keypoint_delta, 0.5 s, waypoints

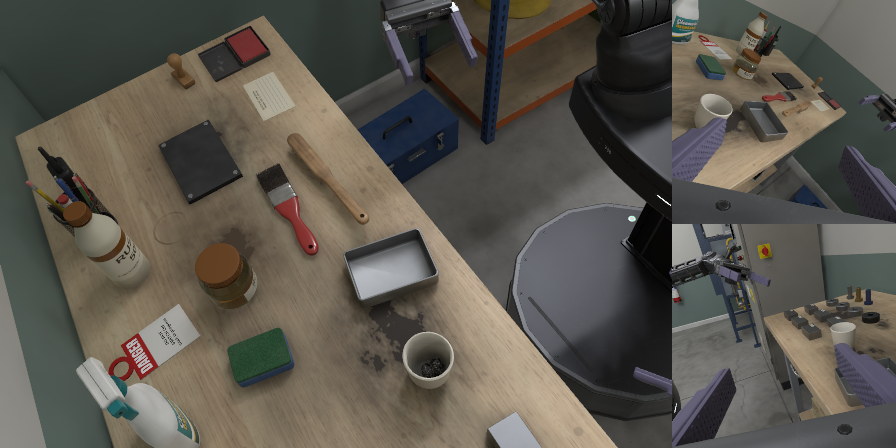R 64 693 733, 25 19 -95, -96 -3 -26, 97. L 270 671 261, -79 28 54, 44 -36 82, 110. Camera 920, -13 83 54, 99 15 0

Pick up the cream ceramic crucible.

R544466375420580486427596569 L500501499
